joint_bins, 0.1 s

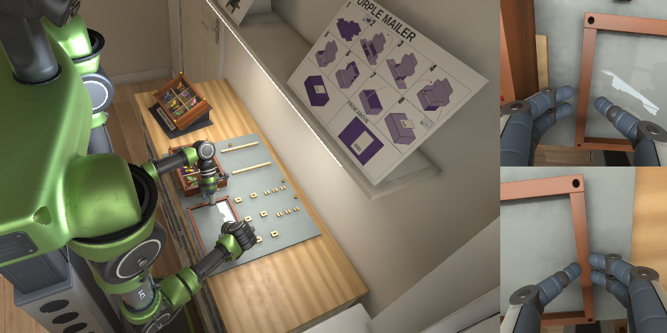R joints -20 -6 96 38 -76 107, 406 -30 830, 0 0 -100, -2 -100 0, 8, tips 0 -11 145, 12 14 146, -12 14 146. L joints 9 -7 100 40 -99 84, 409 204 844, 0 0 -100, -2 -100 0, 25, tips 0 22 145, 12 -20 146, -12 -20 146. Torso joints 725. Base. Camera 108 -543 1982, 36 56 -75, 90 -42 11

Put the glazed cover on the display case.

128 128 128 128 128 128 0 128 128 128 128 128 128 128 128 128 128 128 126 128 129 127 50 128 128 128 128 128 128 128 128 128 128 128 128 128
